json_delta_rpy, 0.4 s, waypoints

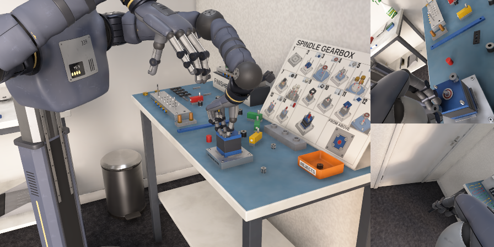R 560 -183 383, 0 0 -100, 100 0 0, 96, tips 15 -12 123, 21 106 124, 4 106 125, -13 107 122, -28 104 102. L 504 161 108, -1 -1 -100, 91 -42 -1, 8, tips 15 -35 125, 24 -58 126, 7 -58 126, -10 -43 56, -22 -42 51. Base. Camera 939 -806 575, -47 80 -38, 87 49 -5

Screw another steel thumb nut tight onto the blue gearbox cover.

{"right": {"position": {"x": -0.7, "y": -0.1, "z": 0.4}}, "left": {"position": {"x": -0.9, "y": 1.1, "z": 4.1}, "rotation": {"roll": 0.2, "pitch": -0.7, "yaw": 23.4}, "grip": 0.18, "thumb": {"thumb_x": -0.2, "thumb_y": 4.8, "thumb_z": 0.1}, "index": {"index_x": 0.0, "index_y": -4.2, "index_z": -0.1}, "middle": {"middle_x": 0.0, "middle_y": -4.1, "middle_z": 0.0}, "ring": {"ring_x": -0.1, "ring_y": -0.2, "ring_z": -0.4}, "little": {"little_x": 0.8, "little_y": 0.9, "little_z": 0.9}}, "base": {"forward": 0.0, "left": -0.2, "turn_left": 0.0}}
